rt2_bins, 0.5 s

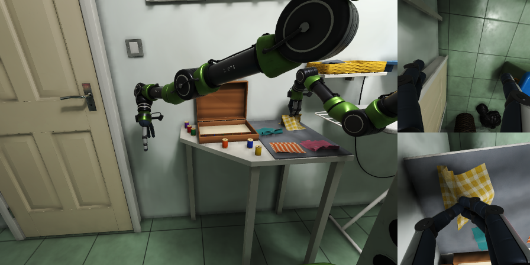R 689 -121 858, 0 0 -100, -100 3 0, 0, tips 0 -9 144, 12 0 146, -12 1 146. L 529 683 818, 0 0 -100, -100 0 0, 126, tips 0 75 145, 12 -74 147, -12 -74 147. Base. Camera -313 480 1200, 92 -5 -39, -7 -100 -4

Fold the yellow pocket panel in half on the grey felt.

0 129 134 159 128 121 130 255 128 128 128 128 128 128 128 128 128 128 128 128 128 128 128 0 128 128 128 128 128 128 128 128 128 128 128 128
